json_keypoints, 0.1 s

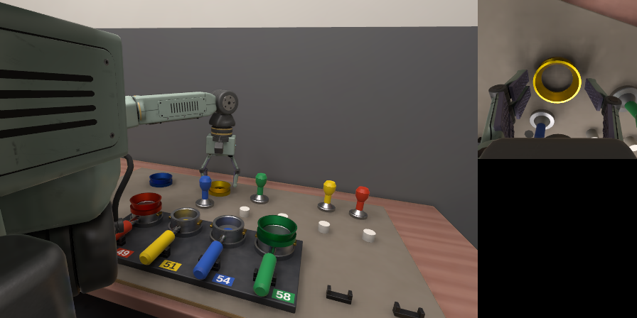R 787 44 46, 0 0 -100, 27 -96 0, 83. Base. Camera 78 -225 336, 92 27 -27, 30 -95 6
{"arm": {"points": [787.1, 43.6, 165.7, 773.1, 92.9, 45.7, 801.0, -5.8, 45.8]}, "base": [0.0, 0.0, 0.000]}

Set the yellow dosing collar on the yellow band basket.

{"arm": {"points": [787.2, 43.8, 162.5, 773.3, 93.1, 42.4, 801.3, -5.6, 42.5]}, "base": [-0.2, 0.0, 0.000]}
